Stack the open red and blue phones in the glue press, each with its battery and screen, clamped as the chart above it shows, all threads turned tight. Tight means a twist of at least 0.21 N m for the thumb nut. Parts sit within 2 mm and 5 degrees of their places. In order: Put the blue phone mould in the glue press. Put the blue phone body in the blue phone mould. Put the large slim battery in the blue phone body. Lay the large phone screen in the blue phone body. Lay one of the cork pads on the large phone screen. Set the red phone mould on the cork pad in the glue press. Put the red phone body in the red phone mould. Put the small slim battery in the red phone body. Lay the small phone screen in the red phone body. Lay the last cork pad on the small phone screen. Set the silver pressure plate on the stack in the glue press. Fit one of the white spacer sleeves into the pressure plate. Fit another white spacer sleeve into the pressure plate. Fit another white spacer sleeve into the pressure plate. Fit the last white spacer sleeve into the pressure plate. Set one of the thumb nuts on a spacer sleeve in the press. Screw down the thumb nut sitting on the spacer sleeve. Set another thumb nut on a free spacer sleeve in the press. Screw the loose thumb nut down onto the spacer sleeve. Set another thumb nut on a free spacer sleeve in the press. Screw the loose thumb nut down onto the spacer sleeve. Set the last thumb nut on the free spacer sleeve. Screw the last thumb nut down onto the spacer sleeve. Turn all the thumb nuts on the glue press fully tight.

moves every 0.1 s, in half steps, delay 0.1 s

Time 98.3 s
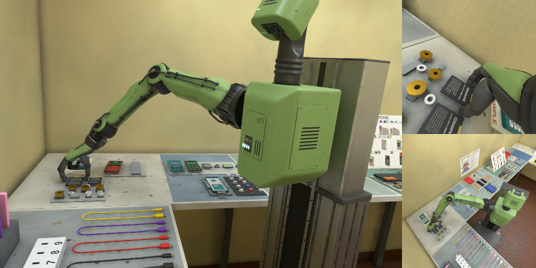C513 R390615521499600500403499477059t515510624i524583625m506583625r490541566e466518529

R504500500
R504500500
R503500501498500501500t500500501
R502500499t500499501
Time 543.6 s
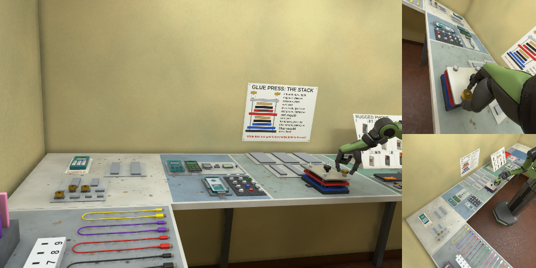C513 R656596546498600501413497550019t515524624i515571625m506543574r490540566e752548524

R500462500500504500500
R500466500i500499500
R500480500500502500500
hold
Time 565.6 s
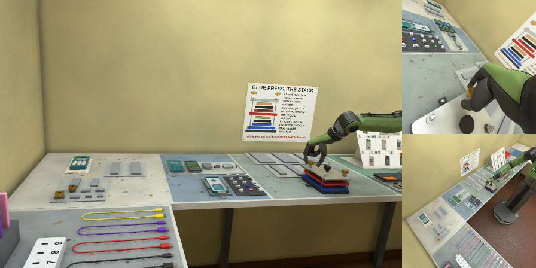C513 R630596563498600500427499568023t517525624i516580626m507544574r490540566e723540561

R469502562508506503500t498499500i499487499
R440498518503502503500t499499500i500495500
R443498466497498497500i500499500
R487496436492496497500i500501500
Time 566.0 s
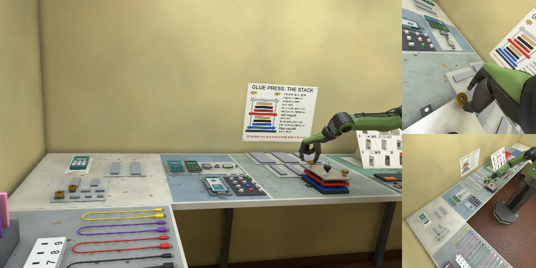C513 R624597568499600502428497569026t503516624i515569625m507544574r490540566e716543559

R531496438491496500500t515509500
R561500484497500499500
R556500532503502501500t501502500
R515504563509506500500
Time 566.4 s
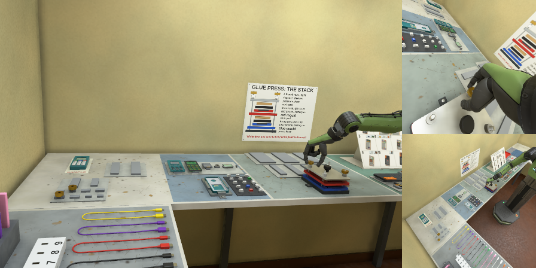C513 R630596563498600500427499568023t517525624i516580626m507544574r490540566e723540561

R469502562510506502500i499487499
R440498518503502501500t499499500i500495499
R444500468497498497500i500499500
R486496438490496498500t506503500i500501500
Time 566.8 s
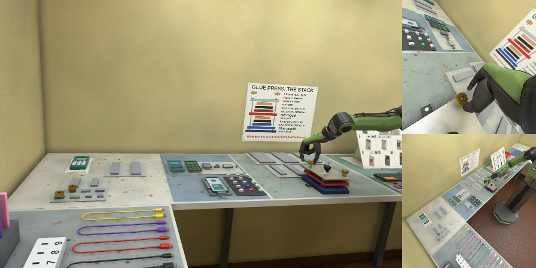C513 R624597568499600502428498569026t503516624i515568625m507544574r490540566e716543559

R531496438491496500500t514509500
R561500484497500499500t507507500
R556500532503502501500t501502500
R515504563509504500500t499500500
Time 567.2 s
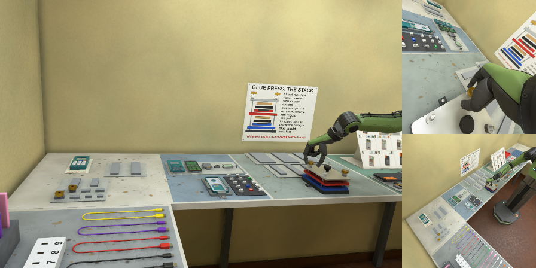C513 R630596563498600500427499568023t517525624i516580626m507544574r490540566e723540561

R469502562510504502500t498499500i499487499
R437498517503502503500i500495499
R444500468495500498500i500499500
R488496438490498498500i500501500
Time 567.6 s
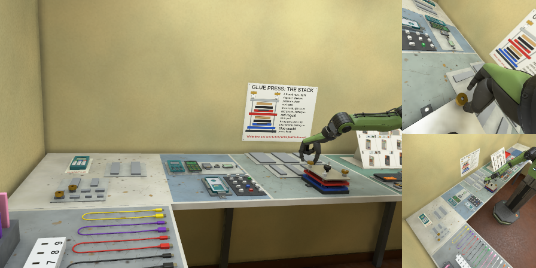C513 R624597568499600502428497569026t503515624i515568625m507544574r490540566e716543559

R532496440490498498500t515510500
R561500484497500499500t507507500
R556500532503502503500t501502500
R517504563509504500500
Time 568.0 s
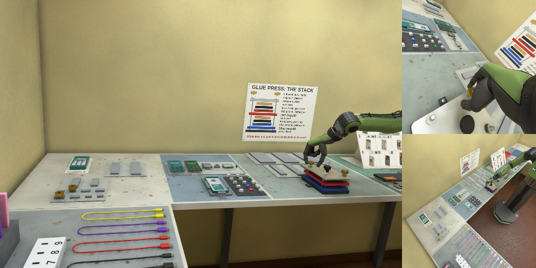C513 R630596563498600500427499568023t517525624i516580626m507544574r490540566e723540561

R469502562510504502500t498499500i499487499
R437498517504502500500i500495499
R443498466497500497500i500499500
R488496438490496498500i500501500
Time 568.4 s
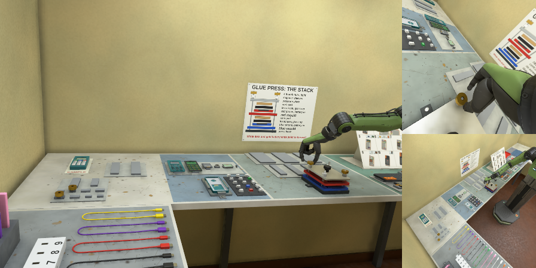C513 R624597568499600502428498570026t503516624i515568625m507544574r490540566e716543559

R532496440491496500500t515509500
R561500484497500499500t507507500
R556500532503502503500t501502500
R515504563509504500500t499500500
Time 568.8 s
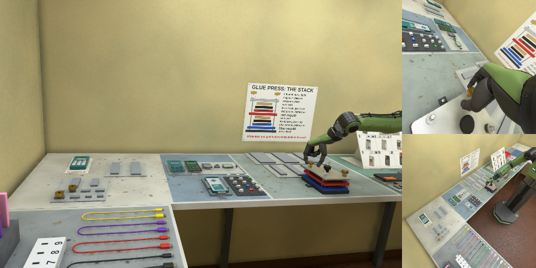C513 R630597563498600500427499568023t517525624i516580626m507544574r490540566e723540561

R473502562510504502500t498499500i499487499
R464498514503502501500i500495499
R485500467497498497500i500499500
R499498463i500501500
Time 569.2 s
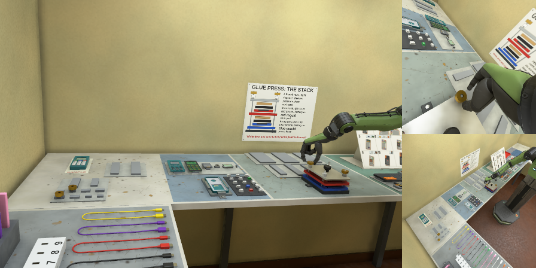C513 R627597568498600502428497569018t511523624i515568625m507544574r490540566e719541561

R502496484t504501500
hold
hold
hold
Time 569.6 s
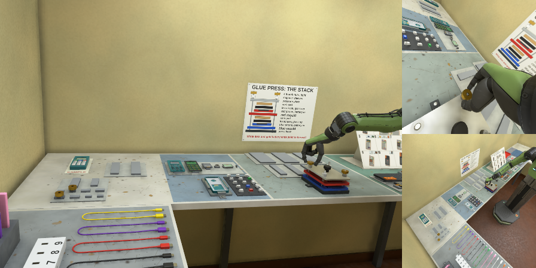C513 R627597566498600501427498569018t515524624i515569625m507544574r490540566e720541560

hold
R527500497498500501500
R546500499
R511500526503500501500
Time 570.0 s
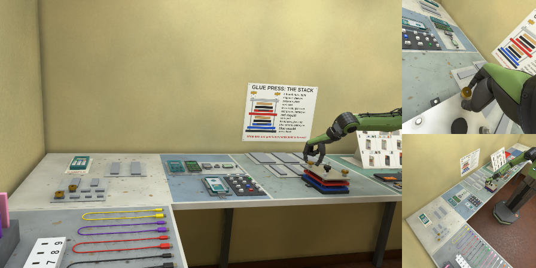C513 R631597566498600501427498569020t515524624i515574626m507544574r490540566e724538562

R460500544508502503500
R436500513503502501500
R443500466497500497500
R489498437490496498500
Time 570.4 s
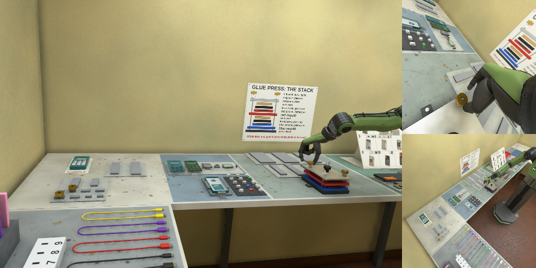C513 R624598568499600502428498569026t502516623i515570625m507544574r490540566e716543559

R533496437491496500500t515509501
R561500484497500499500t507507500
R556500532503502501500t501502500
R515504563509504500500t499500500
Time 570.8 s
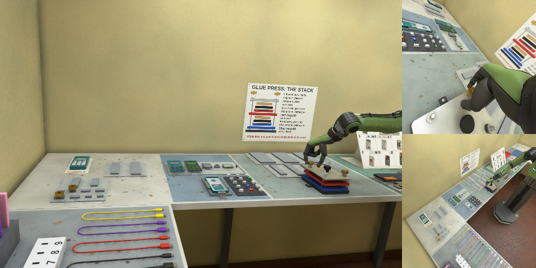C513 R630597563498600500426498567023t517525624i516581626m507544574r490540566e723540561

R469502562510506502500t498499500i499487499
R438498519503502503500i500495499
R443500466497500497500i500499500
R488496438492498497500t506503500
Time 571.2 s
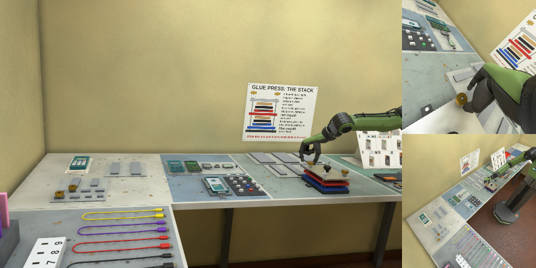C513 R624598568499600502428498569025t503516624i515569625m507544574r490540566e716543559

R533496437491496500500t515509500i500501500
R561502484
R556500532503502501500t501501500
R515504563509506500500
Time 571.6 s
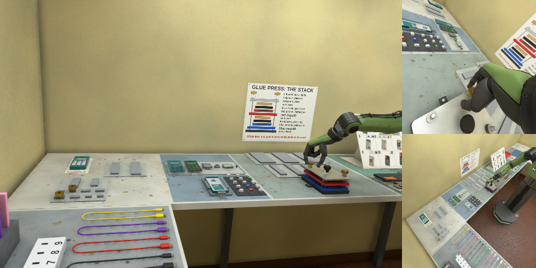C513 R630597563498600500426498567023t517525624i517581626m507544574r490540566e723540561

R469504564510506502500i499487499
R438498519503502503500t499500500i500494499
R444498468497500497500i499499500
R488496438492496497500
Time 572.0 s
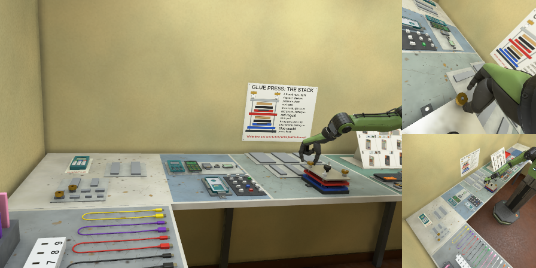C513 R624598568499600502428498569026t504516624i515568625m507544574r490540566e716543559

R531494438491496500500t513510500
R561500484i500501500
R556500532503502501500t501502500
R515504563509504500500t499499500i499495499
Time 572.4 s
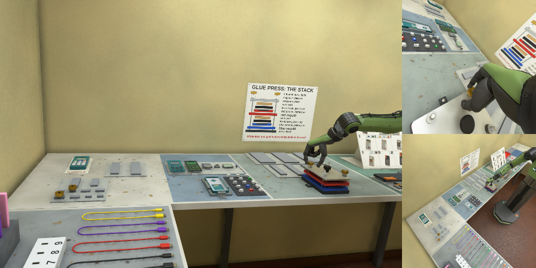C513 R630597563498600500426498567023t516525624i516581626m507544574r490540566e723540561

R469504562510506502500i499487499
R440498518503504501500
R443498466497500497500i500499500
R488496438490496498500t506504501
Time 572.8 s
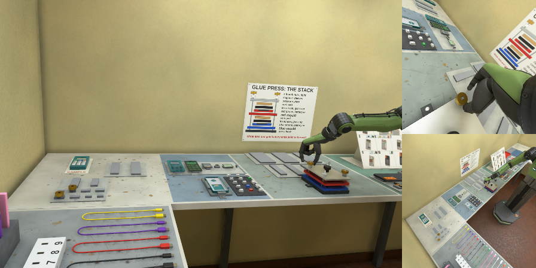C513 R624598568499600502428498569026t503516623i515568625m507544574r490540566e716543559

R531496438491496500500t514509501
R561500484t507507500
R556500532503502501500t501502500
R515504563509504500500t499500500
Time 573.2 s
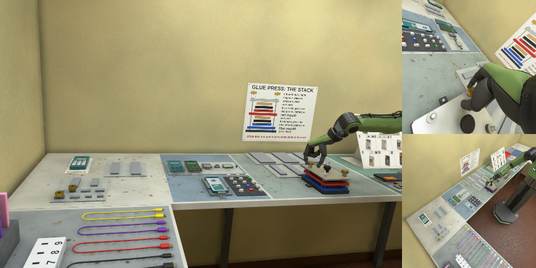C513 R630597563498600500426498567023t517525624i517580627m507544574r490540566e723540561

R472504565510506502500i499488499
R441498520503504503500i500495499
R444498468497500497500i500499500
R486496438492496497500
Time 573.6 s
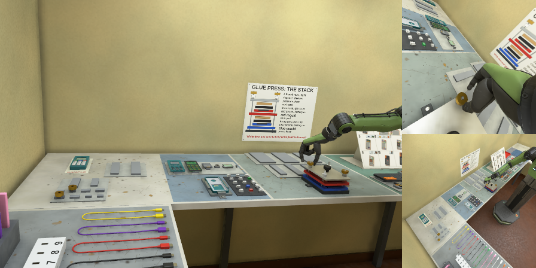C513 R624598568499600502428498569025t503517624i515569625m507544574r490540566e716543559

R531494438491496500500t514508500
R560500482
R555500530503502501500t501501500
R516504565509504500500
